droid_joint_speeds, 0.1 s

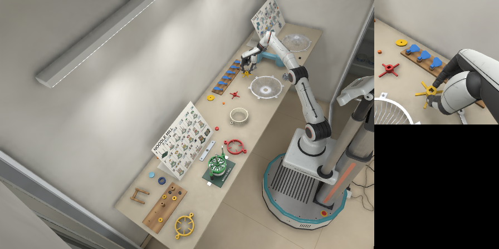R joints 46 54 41 12 99 -85, 672 -377 84, -8 37 -93, 98 21 0, 9, tips 22 44 177, 22 88 178, 10 63 93, -14 60 83, -31 58 76. Torso joints 408. Base. Camera 104 1066 1527, 41 -45 -80, -85 -50 -16

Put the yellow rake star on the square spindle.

[0.00, 0.00, 0.00, 0.00, 0.00, 0.00, 1.00, 0.000, 0.000, 0.000, 0.000, 0.000, 0.000, 0.000, 0.000, 0.000, 0.000, 0.000, 0.000, 0.000, 0.000, 0.000, 0.000, 0.011, 0.178, 0.00]
